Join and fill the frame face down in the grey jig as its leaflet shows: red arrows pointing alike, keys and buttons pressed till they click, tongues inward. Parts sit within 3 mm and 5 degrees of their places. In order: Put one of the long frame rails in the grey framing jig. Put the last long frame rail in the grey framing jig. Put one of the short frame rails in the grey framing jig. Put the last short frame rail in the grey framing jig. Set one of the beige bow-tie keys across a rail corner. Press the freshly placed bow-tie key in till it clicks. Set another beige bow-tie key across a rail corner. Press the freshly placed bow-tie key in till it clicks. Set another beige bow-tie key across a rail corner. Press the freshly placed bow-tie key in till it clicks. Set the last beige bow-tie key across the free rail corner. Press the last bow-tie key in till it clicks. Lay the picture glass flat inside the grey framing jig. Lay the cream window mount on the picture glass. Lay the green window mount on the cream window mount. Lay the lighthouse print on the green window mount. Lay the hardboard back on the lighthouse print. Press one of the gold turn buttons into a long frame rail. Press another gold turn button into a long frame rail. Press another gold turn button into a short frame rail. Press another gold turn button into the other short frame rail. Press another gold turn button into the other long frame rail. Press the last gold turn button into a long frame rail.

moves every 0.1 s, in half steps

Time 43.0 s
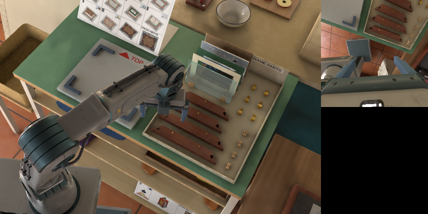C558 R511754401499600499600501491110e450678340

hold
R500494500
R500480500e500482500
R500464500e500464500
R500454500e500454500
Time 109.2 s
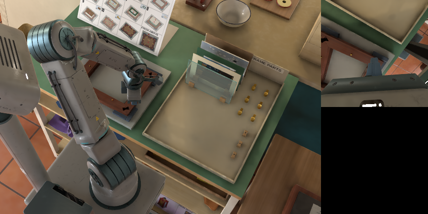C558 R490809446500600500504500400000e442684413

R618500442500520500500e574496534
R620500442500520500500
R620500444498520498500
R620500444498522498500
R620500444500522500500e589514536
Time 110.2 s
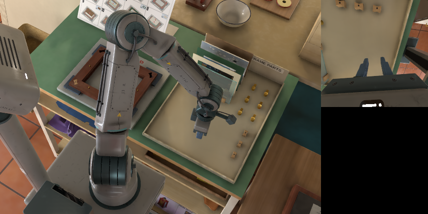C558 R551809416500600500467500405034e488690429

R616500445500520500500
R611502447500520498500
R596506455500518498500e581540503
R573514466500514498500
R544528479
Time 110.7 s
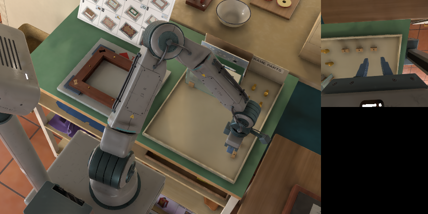C558 R577810403500600500453500412034e510700430

R521538490500504500500
R508532497
R502518500
hold
hold
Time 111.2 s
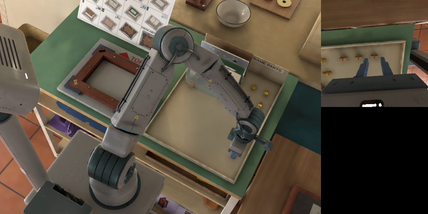C558 R579817402500600500451500413034e516704430

hold
R500504502
R500512500
R500526500
R500534500500502502500
R500528500
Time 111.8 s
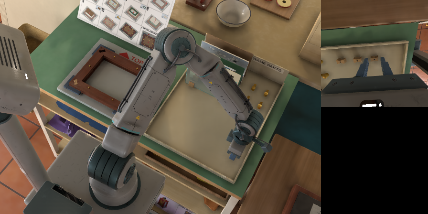C558 R579821402499600500451500413034e518706431

R500518500
R500508500
hold
hold
R500498500500500500479
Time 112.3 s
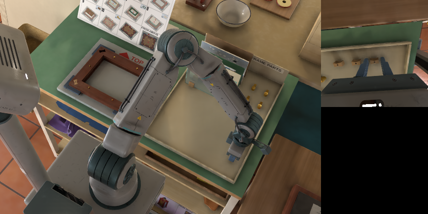C558 R579824402499600500450499413034e519708431

hold
R500500500
hold
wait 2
R500494500
R500484500
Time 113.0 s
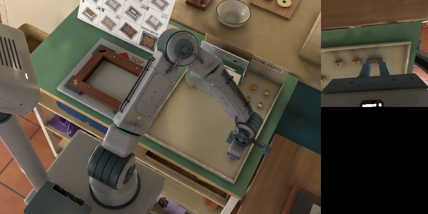C558 R579823402499600500450499413022e519707431

R496464504e478482499
R491444511502496500500e464470498
R475434527502492500500
R457434545502488502500
R435450570502482504500
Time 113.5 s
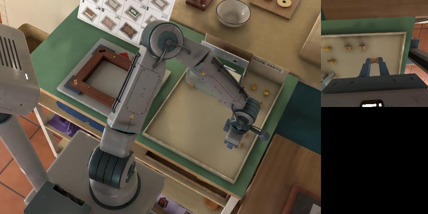C558 R573808409499600501456501410022e508699430

R421470585504476504500e416464502
R412488595504474504500e418474503
R410496597507474505500e424480503
R408500597505474506500
R409500599505474506500
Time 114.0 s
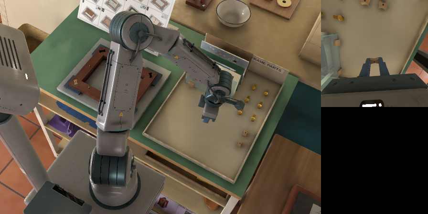C558 R551806433495600505478503403022e488692431

R407500599505474506500
R408500597507472505500e441494499
R408500597505472506500e444500502
R408500597505474506500e448504504
R408500597505474507500e452508505
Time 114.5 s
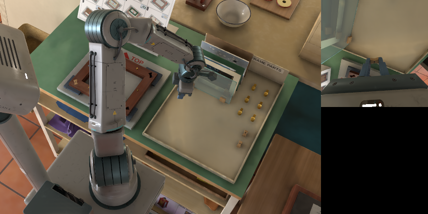C558 R528806459489599507501507400022e472691431

R408498595505474507500
R408498595503474506500
R412500593503474506500
R423504581503478506500
R439510565503482506500e478524519
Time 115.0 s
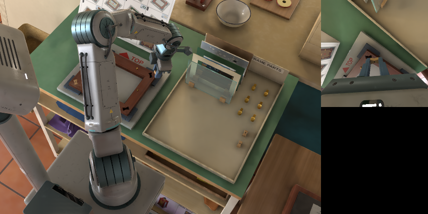C558 R507806481483598505522509403022e463695433

R459524543502488504500
R476538523
R493534509500498502500
R500520502
R500510500
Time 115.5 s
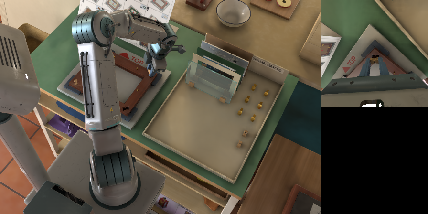C558 R502813486480598505526510404022e462700438

hold
hold
hold
R502504500
R500510500
R500512500
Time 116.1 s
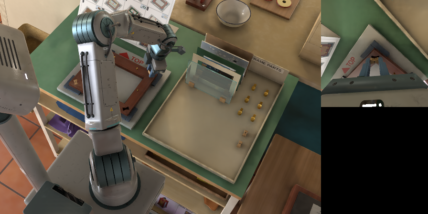C558 R502814486481598505526510404022e462701439

R500510498
R502506496496500498500
R503504494492500497500
R502504496488500497500
R502504498483500496500
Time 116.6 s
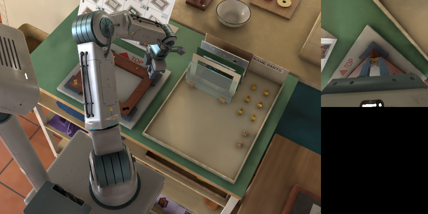C558 R503816485482598500526505404022e461703440

R504504500489500493500
R506504501497500490500
R504504502502500486500
R502506502504500481500
R500506502506500479500
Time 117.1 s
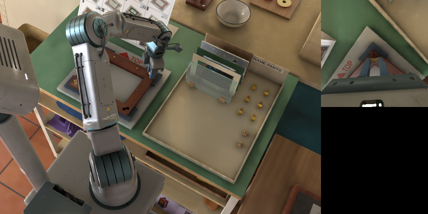C558 R503816486491600497526499404022e456705440

R500504500506500481500
R498502500
R498504500502500496500
hold
hold
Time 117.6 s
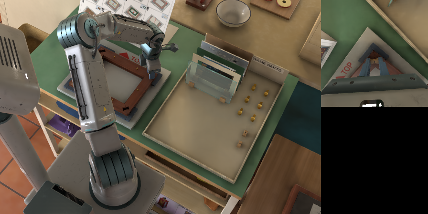C558 R503817486500600499526499404022e451705439

hold
R500500500500500500510
R500500500500500500508
hold
hold
R500498498
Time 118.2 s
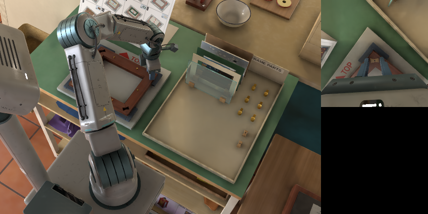C558 R503817486500600499526499404030e451705439

R500494498
R500488500
R500488500
R500490500502500500500
hold
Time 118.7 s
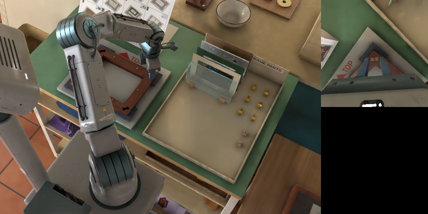C558 R502815486500600500526500404030e451703438

hold
hold
R500500500500500500470
hold
hold
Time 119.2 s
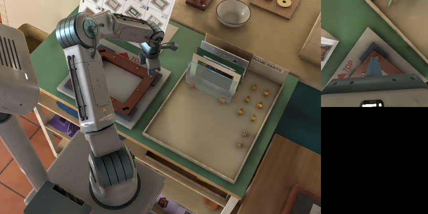C558 R502815486500600500526500404000e451703437

hold
R500504500
R500508500
R500516500e495514509
R500522500
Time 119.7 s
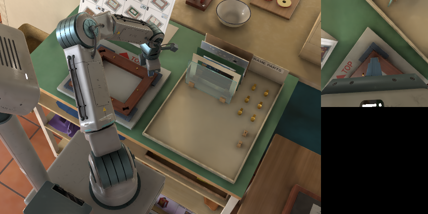C558 R503817486500600500526500404000e450704438

R500526500
R500526500
R500528500
R500530500
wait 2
R500522500
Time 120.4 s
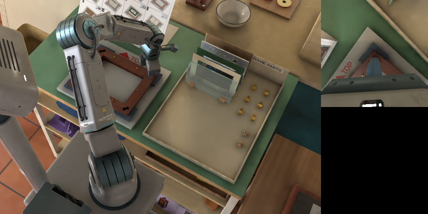C558 R503817486500600501526501404000e450705439

R502512498
R505490493
R517468486
R537454470
R557458451
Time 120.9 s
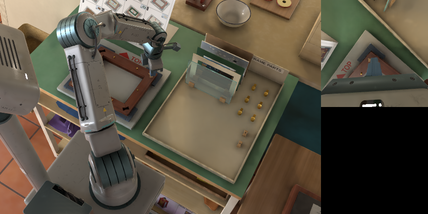C558 R506812483500600500526500404000e452701436

R579476435500502500500e539472490
R592490423498506500500
R599498416498512500500
R601500416500518500500
R603500414500526498500
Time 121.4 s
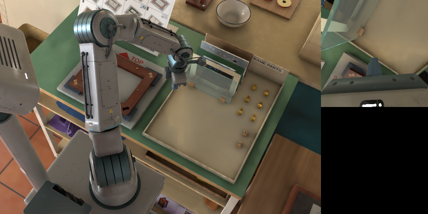C558 R528809463500600500519500402000e466695434

R601500414500532498534e563502505
R601500414500536500500e565508509
R601500414500536500500
R603500414498536500500
R601500414498534500500
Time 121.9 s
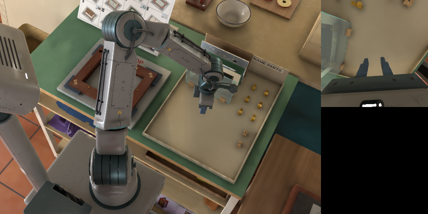C558 R554809441500600500488500401034e484696435

R601500416500534500500e583522501
R599500416500536500500e582526499
R597500417500534500500e584526496
R590504423500532498500e581526491
R573512437500526498500e570528492
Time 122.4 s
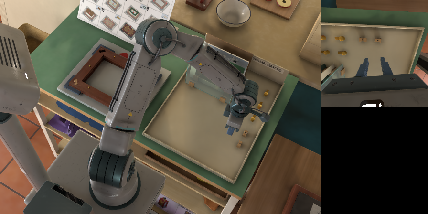C558 R578809420500600500459500409034e506702434

R553522456500518500500e556528494
R529532475500510500500e540526499
R513536488e525524503
R504526498
R500512500
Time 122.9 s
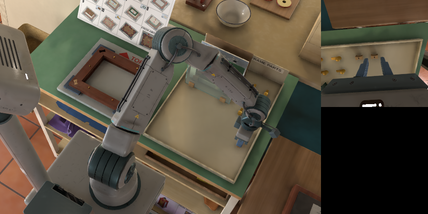C558 R586816413500600500451500413034e516708434

hold
hold
hold
R500506500500502500500
R500512500
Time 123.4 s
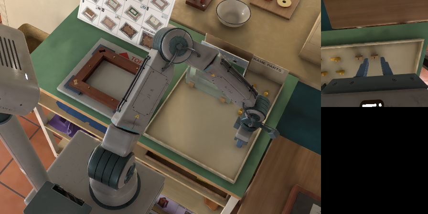C558 R586817413500600500451500413034e516709434

R500524500
R500532500
R500530500
R500520500
R500508500
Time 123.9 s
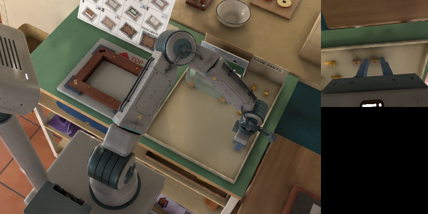C558 R586823413500600500451500413034e518712435

hold
hold
R500500500500500500479
hold
hold
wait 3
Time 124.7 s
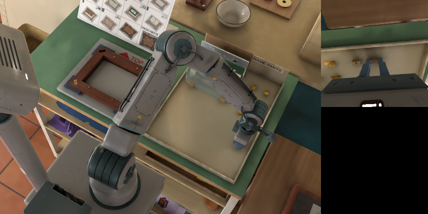C558 R586823413500600500451500413022e519712435

R500494500
R500484500
R496464502500498500500
R489444507500494500500
R470432521500486502500e449456498
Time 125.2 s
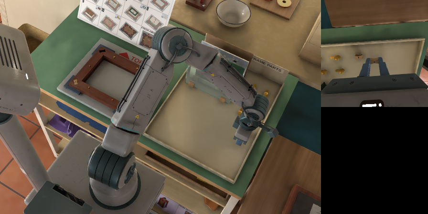C558 R585815414500600500453500412022e515708433

R448434538498476502500
R424452557498464504500
R407472569498454504500
R398488574498450504500e415468500
R394496578498448504500e416476502
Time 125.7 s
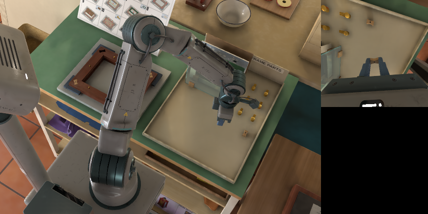C558 R563806430497600499487498401022e496696433

R392500579496448504500e419480499
R392500577496448504500e423482497
R394500576496448504500e427486494
R392500579496446504500e431492494
R394500578496448504500e433496494
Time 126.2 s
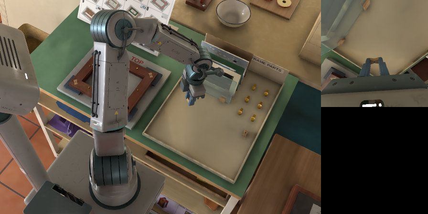C558 R536806451496600494534495406022e476692432

R394500576496448504500e435498495
R396500576496448502500e439502497
R394500578496448502500e441506497
R394500576496448502500e443510498
R396500576496448502500e446514502
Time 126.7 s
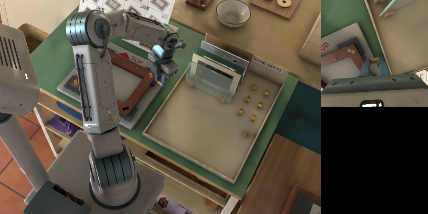C558 R509806470498599488573493431022e460693431

R396500576496448500500
R396500578496448500500
R396500578496448500500
R396500578496448500500e457532511
R396500576496448500500e457538513
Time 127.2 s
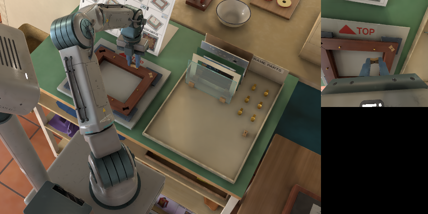C558 R483806491504599484596491472022e448699434

R396500576498448498500e460542517
R398500578498448498500e466544518
R400502576498450498500e470548521
R409504571498454498500e476552523
R422506559498460498500e480550522
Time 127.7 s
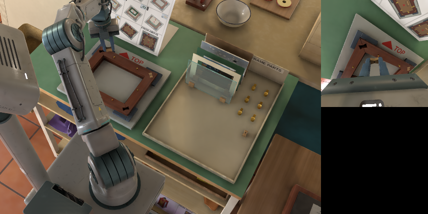C558 R459806510513598485598489515022e439712439

R446520542498472500500
R467534526500484500500
R487538512
R496526502
R500512500
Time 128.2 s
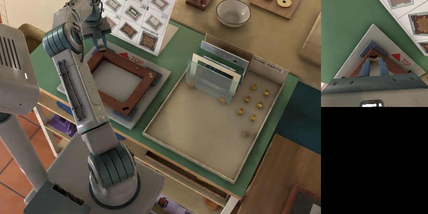C558 R452813515515598486596489526022e437720443

R502504500
hold
hold
R500504500500498500500
R500508500
R500510500
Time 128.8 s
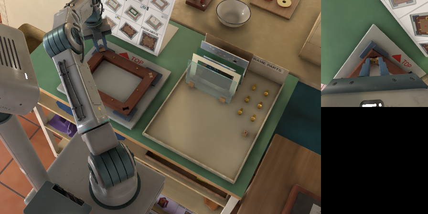C558 R452815515515598486596489526022e437721443

R500510498500500502500
R498506498498500504500
R496504498497500508500
R496502500495500513500
R498502500496500517500
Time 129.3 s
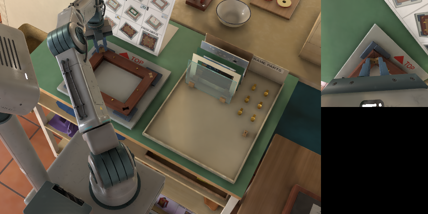C558 R452816515508598484596496527022e439721444

R498502504502500514500
R499502506507500507500
R500502504513500505500
R500500502519500504500
R500500502521500506500
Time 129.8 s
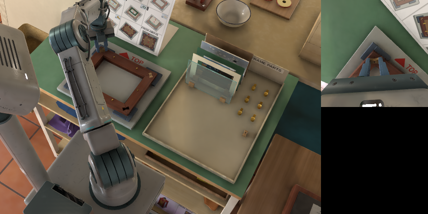C558 R452816515502600494596500527022e442717443

R500502500519500504500
R500502500510500503500
R500504498504500502500
hold
hold
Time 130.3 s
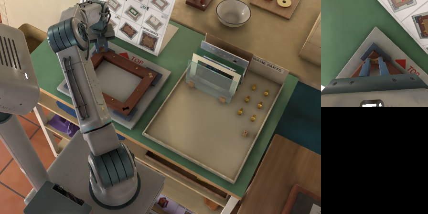C558 R452817515500600500596500527022e442712440

hold
R502500500500500500510
R502500500500500500508
hold
hold
R500496498
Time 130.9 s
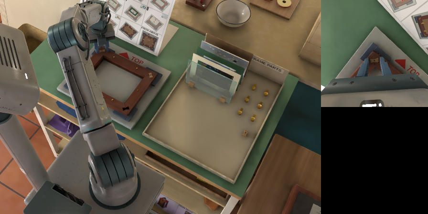C558 R452817515500600500596500527030e442712440

R500492498
R500488500
R500488500
R500490500
hold
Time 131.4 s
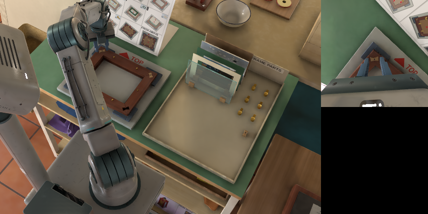C558 R452815515500600500596500527030e442711440

hold
R500500500498500500470
hold
hold
hold
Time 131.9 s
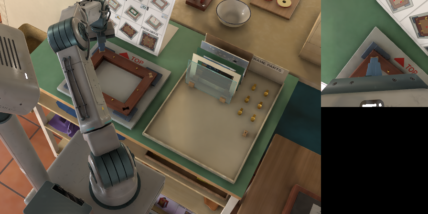C558 R452815515500600500596500527000e442711440

hold
R500506500
R500512500
R500520500
R502524500e491516505
R502524500e491516505
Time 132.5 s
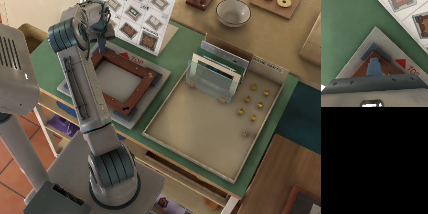C558 R452817515500600500596500526000e442713441

R502530500e495516507
R500530500e499514506
Re499514506
hold
R500532500500500500500
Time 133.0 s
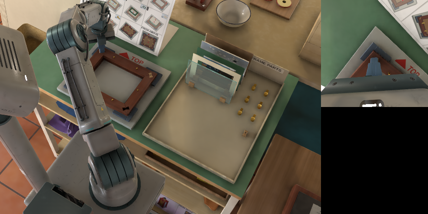C558 R452817515500600500596500527000e441714441

hold
hold
R500524500
R500514500
R502492500
R504468498
